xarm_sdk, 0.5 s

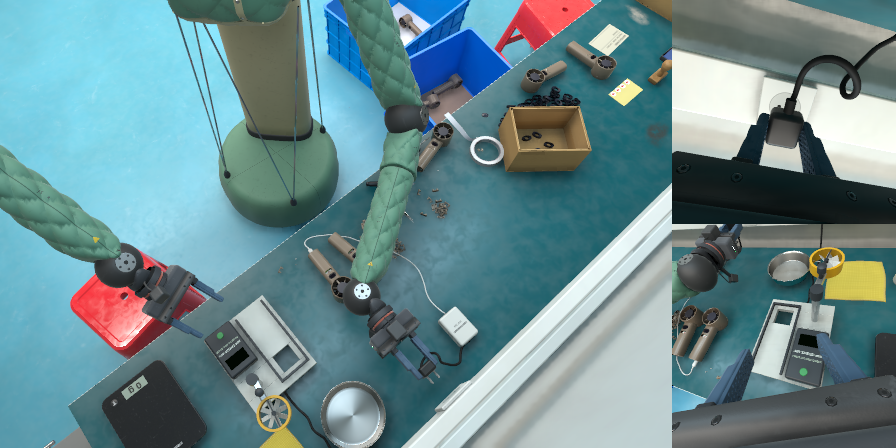R 873 58 208, 27 72 -64, 94 -34 0, 75. L 934 535 145, 71 71 1, -71 71 0, 35. Camera 1084 361 1221, -40 -4 -91, -8 100 -1
right.set_servo_cartesian([873.1, 58.2, 208.5, 179.6, -50.0, 70.2])
right.set_gripper_position(581)
left.set_servo_cartesian([934.4, 534.8, 145.4, 11.0, 89.7, 55.8])
left.set_gripper_position(271)

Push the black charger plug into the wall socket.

right.set_servo_cartesian([872.6, 57.9, 209.1, 179.6, -50.0, 70.2])
left.set_servo_cartesian([942.2, 544.6, 148.0, -9.7, 89.5, 35.3])
left.set_gripper_position(196)
